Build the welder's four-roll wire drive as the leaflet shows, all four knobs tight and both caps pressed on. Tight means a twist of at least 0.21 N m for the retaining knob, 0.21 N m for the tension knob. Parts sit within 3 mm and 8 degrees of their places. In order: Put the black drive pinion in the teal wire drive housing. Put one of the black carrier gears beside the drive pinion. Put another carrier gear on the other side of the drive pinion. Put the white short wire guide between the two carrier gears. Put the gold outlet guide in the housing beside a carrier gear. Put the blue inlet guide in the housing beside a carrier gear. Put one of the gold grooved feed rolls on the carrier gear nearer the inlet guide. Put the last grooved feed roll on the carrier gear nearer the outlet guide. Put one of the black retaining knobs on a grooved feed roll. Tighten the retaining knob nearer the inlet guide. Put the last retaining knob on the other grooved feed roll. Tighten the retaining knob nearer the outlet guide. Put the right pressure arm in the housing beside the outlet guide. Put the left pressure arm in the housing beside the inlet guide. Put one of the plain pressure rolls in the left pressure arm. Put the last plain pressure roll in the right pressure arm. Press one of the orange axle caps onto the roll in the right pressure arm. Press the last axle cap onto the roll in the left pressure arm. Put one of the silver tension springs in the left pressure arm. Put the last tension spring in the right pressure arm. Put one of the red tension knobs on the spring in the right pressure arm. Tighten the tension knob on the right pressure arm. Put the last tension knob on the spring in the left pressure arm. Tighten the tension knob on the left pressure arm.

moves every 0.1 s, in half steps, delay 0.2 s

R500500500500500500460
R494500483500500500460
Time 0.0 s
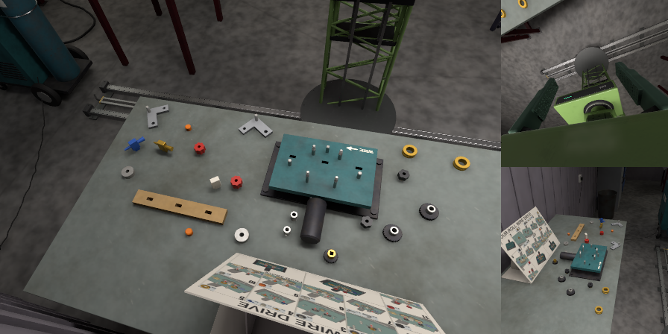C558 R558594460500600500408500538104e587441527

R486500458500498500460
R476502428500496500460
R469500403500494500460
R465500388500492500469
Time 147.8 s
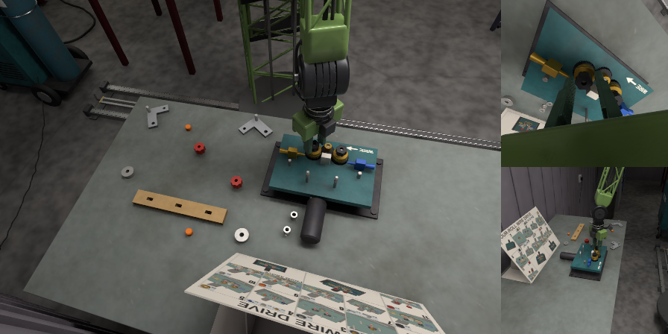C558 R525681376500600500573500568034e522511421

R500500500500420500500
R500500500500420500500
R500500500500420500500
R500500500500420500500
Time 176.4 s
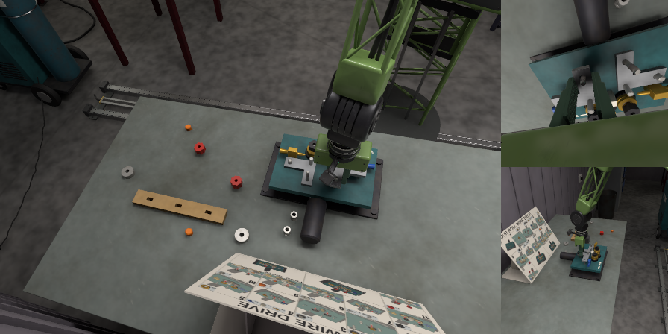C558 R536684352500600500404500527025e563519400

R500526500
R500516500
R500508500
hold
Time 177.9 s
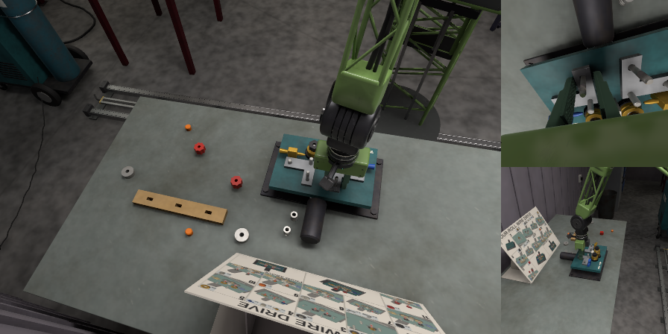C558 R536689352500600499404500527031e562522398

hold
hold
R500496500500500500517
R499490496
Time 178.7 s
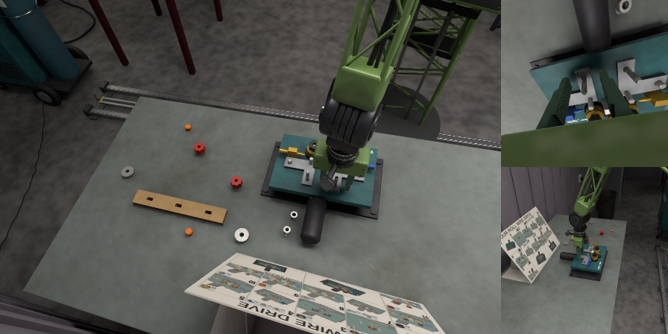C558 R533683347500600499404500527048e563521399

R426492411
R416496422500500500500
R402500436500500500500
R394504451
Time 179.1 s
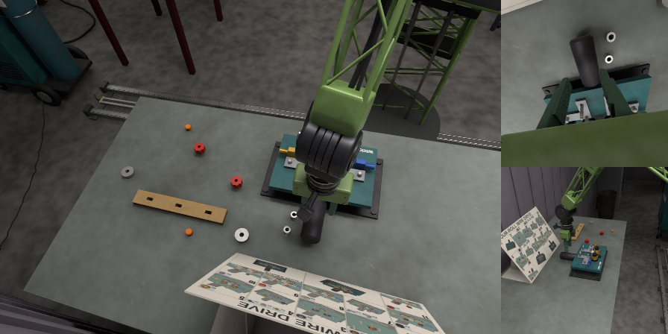C558 R518680328500600500404500527048e558531395

R387508472
R384512490
R393526503
R408538511
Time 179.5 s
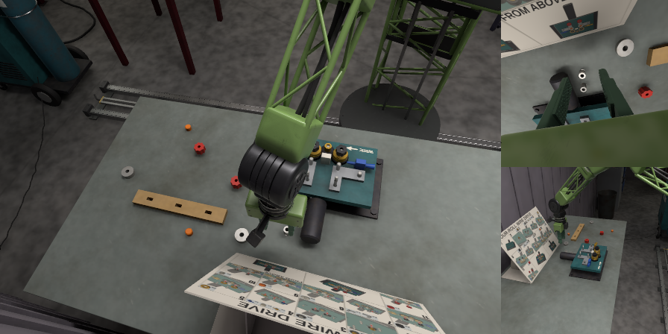C558 R493681321501600501404501527048e545546395

R432544513
R456546510
R479540505
R494530503
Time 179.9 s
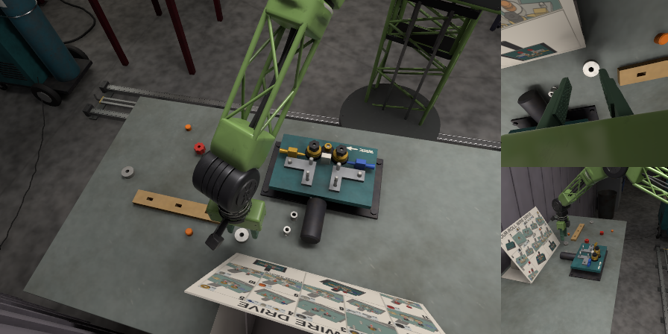C558 R477690323501600500404501527048e535559396

R498514502
hold
hold
hold
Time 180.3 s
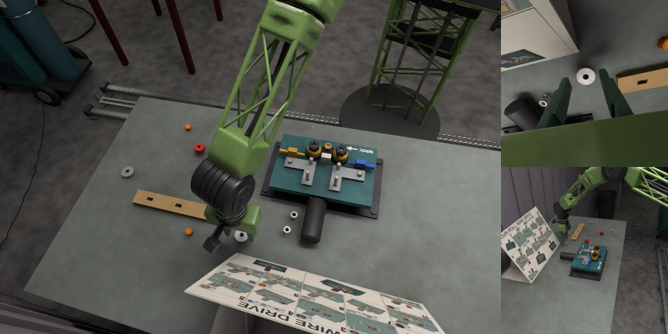C558 R476694323500600500404500527048e534562396

R502512500
R502526502
R500536502
R500536502
R500524502
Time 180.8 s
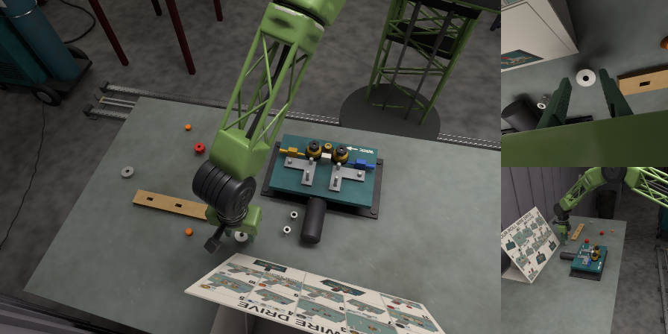C558 R476698324500600500404500527048e533565395

hold
hold
hold
hold
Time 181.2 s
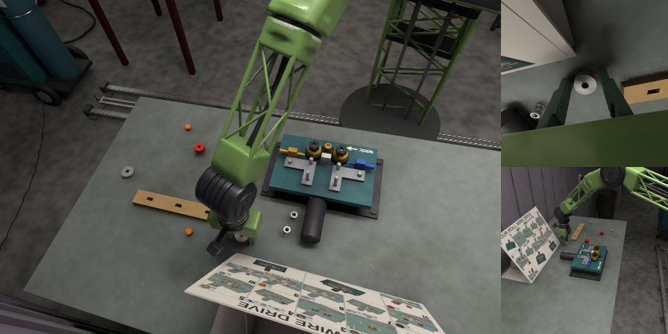C558 R476702324500600500404500527048e533567395

hold
R500500498500500500475
hold
hold
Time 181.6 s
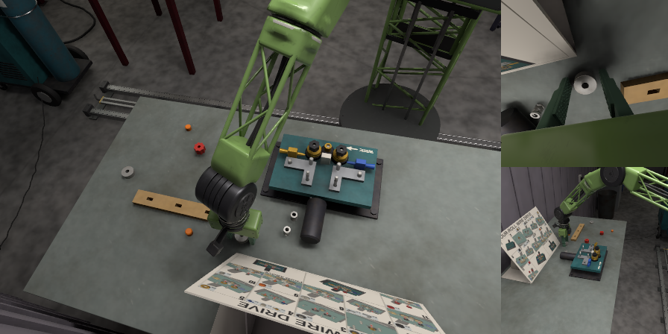C558 R476702324500600500404500527047e533567395

hold
hold
hold
hold
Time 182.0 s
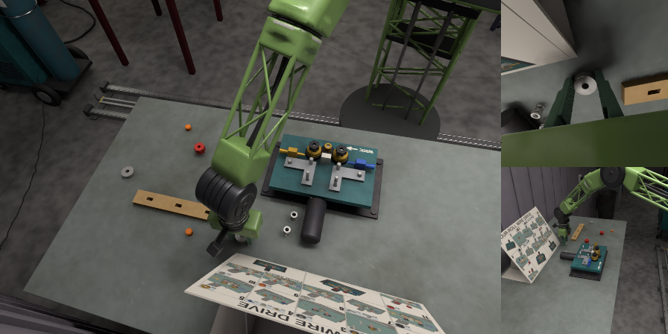C558 R476702324500600500404500527035e533567395

hold
R502472502
R504442503
R511410508
R524398515
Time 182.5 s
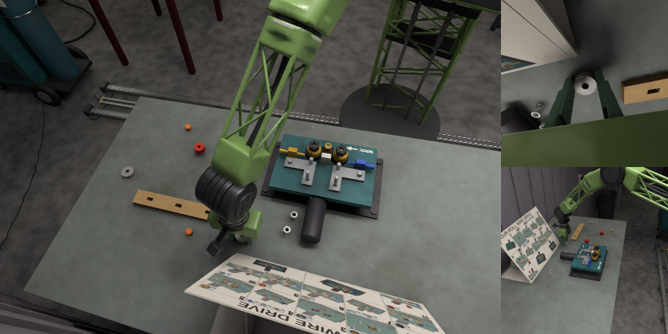C558 R477698324500600500404500527035e534562396

R545396526
R563410537
R582440548
R595464556
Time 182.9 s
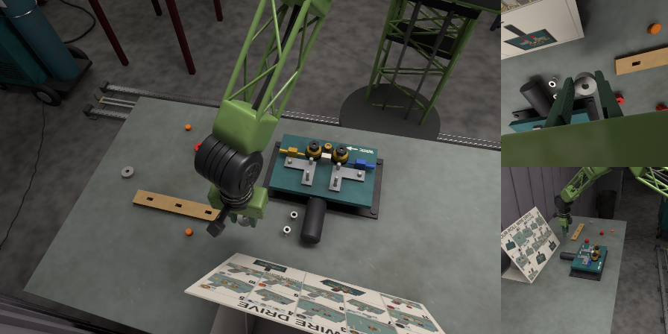C558 R484677328500600499404500527035e541539401

R601484561
R605496561
R605500561
R605500561
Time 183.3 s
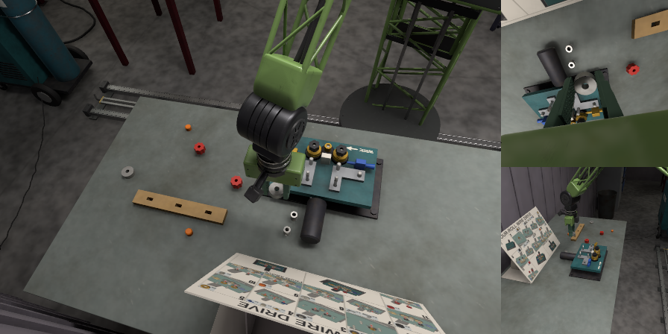C558 R505670341499600499404500527035e552520406

R599504560
R590510553
R573518543
R554526534
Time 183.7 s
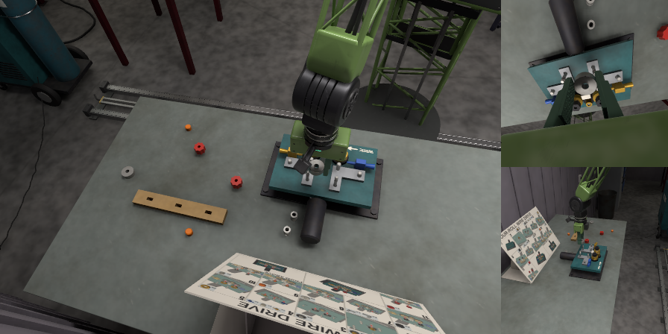C558 R527670354500600499404500527035e563510408

R532526519
R515522508
R506512503
hold
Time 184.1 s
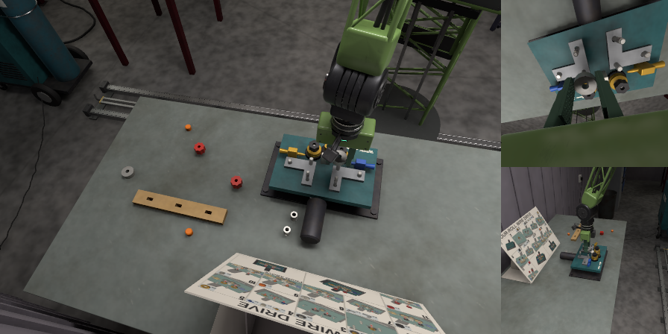C558 R538676360500600500404500527035e565510406

hold
hold
hold
hold
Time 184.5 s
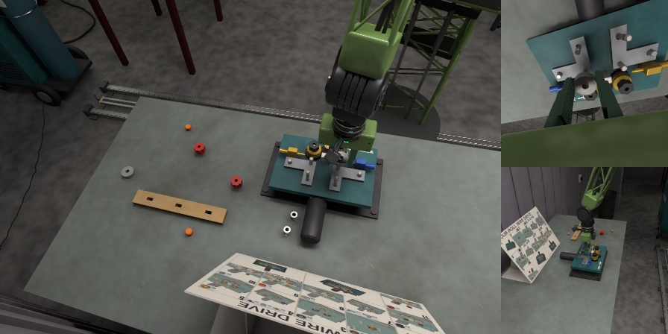C558 R538677360500600500404500527035e565511406

R498512502
R498522502
R500520500
R500512500
R500516500
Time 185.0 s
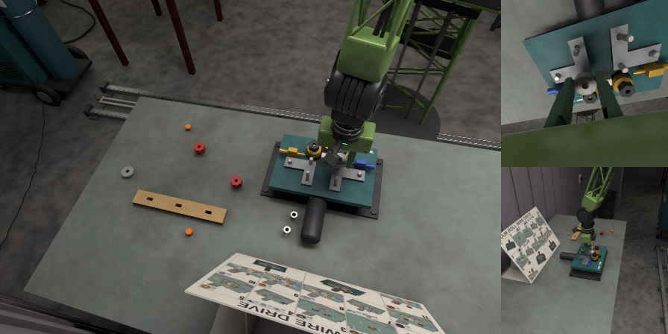C558 R538680361500600500404500527035e564513404

R500526500
R500526500
R500520500
hold
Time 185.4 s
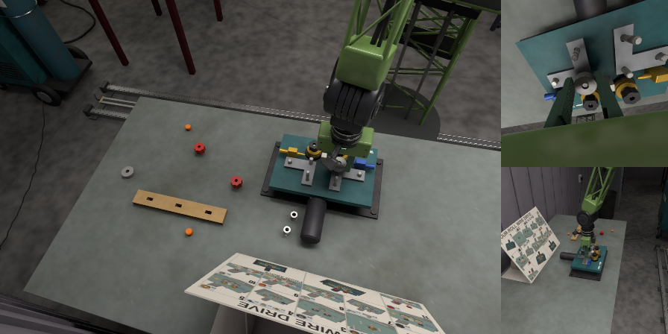C558 R538684361500600500404500527035e563517402

R500502500
hold
hold
R500502500500500500510
R500502500500500500505
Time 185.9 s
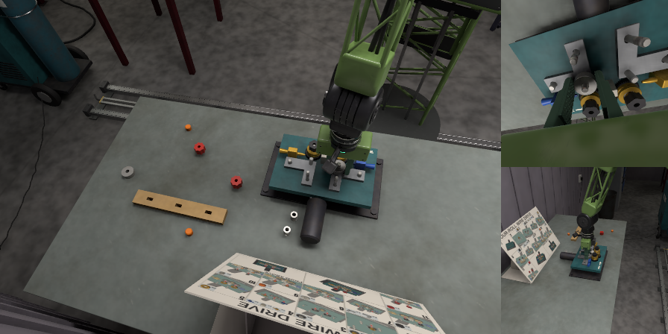C558 R538686360500600500404500527035e562518401

hold
hold
hold
hold
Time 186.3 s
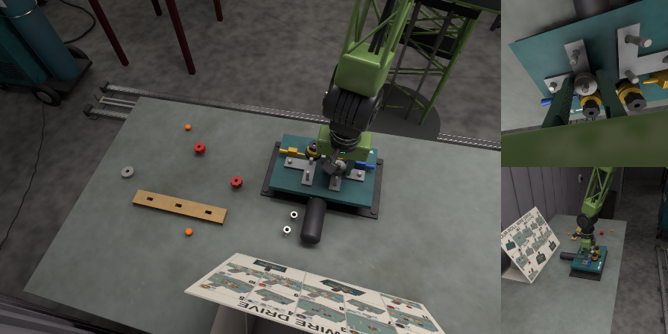C558 R538686361500600500404500527040e562518401

R500486500
R496468499
R472448498
R442440494
R415454490
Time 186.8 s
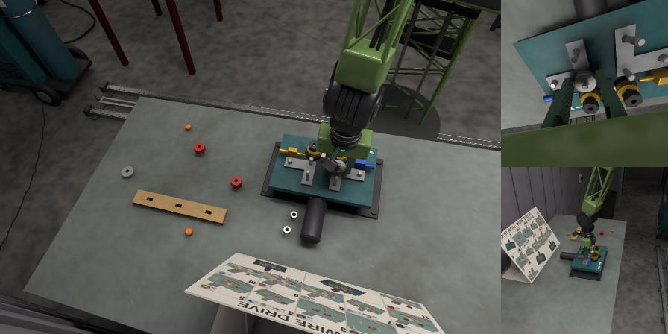C558 R537681360500600500404500527040e562513405

R395474485
R385492484
R385498486
R385500486
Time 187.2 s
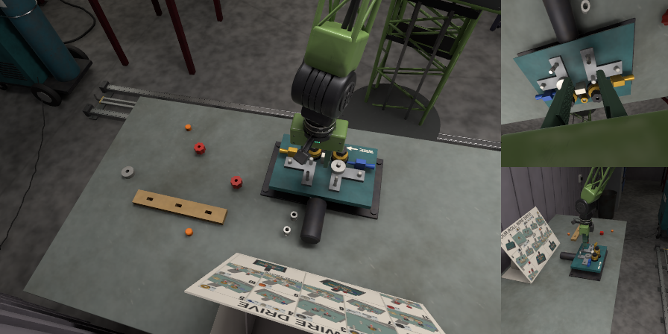C558 R516673358500600500404500527040e552515411

R385502486
R385502486
R385502486
R385502484
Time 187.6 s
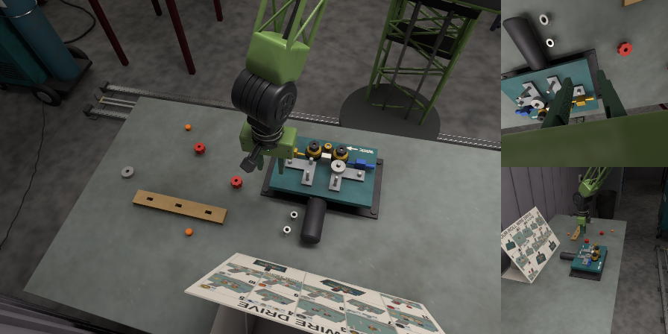C558 R491673355501600500404501527040e539525413

R385502486
R385502486
R385502486
R385506484
